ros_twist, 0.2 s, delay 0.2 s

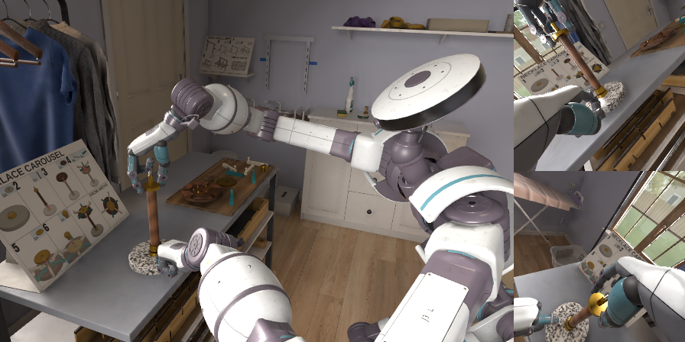R 816 -39 1058, 1 0 -100, 98 21 1, 16, tips 2 31 153, 41 81 155, 9 55 87. L 742 69 830, 20 -16 -97, -77 59 -26, 0, tips 45 -96 117, 40 -136 150, 7 -49 81. Base. Camera 538 864 1469, 0 -93 -37, -100 -1 4

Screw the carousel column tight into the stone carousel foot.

right_twist: {linear: {x: 0.000, y: 0.000, z: 0.000}, angular: {x: 0.00, y: 0.00, z: 0.00}}
right_gripper: {position: 0.010}
right_thumb: {thumb_x: 0.020, thumb_y: 0.000, thumb_z: -0.004}
right_index: {index_x: -0.024, index_y: 0.005, index_z: 0.000}
right_middle: {middle_x: 0.000, middle_y: 0.000, middle_z: 0.000}
left_twist: {linear: {x: 0.000, y: 0.000, z: 0.000}, angular: {x: 0.00, y: 0.00, z: 0.00}}
left_gripper: {position: 0.000}
left_thumb: {thumb_x: 0.000, thumb_y: 0.000, thumb_z: 0.000}
left_index: {index_x: 0.000, index_y: 0.000, index_z: 0.000}
left_middle: {middle_x: 0.000, middle_y: 0.000, middle_z: 0.000}
cmd_vel: {linear: {x: 0.000, y: 0.000}, angular: {z: 0.00}}
